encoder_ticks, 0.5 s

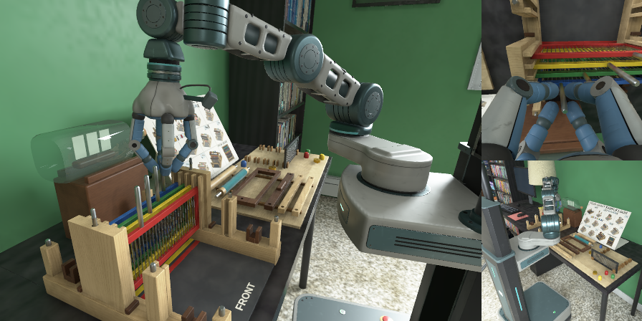R joints 56 -104 59 26 48 91 -35, 536 220 197, 5 7 -100, 81 58 8, 19, tips 0 -19 158, 19 0 158, 0 19 157, -19 0 158. Torso joints 502. Base. Camera 268 679 388, 23 -92 -33, -97 -25 2
2680,859,2715,2349,2599,3079,1649,19,0,-19,158,19,0,158,0,19,157,-19,0,158,502,0,0,2048

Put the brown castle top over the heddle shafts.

2588,948,2560,2529,2567,3060,1684,18,0,-19,158,18,0,158,0,19,158,-19,0,158,502,0,0,2048
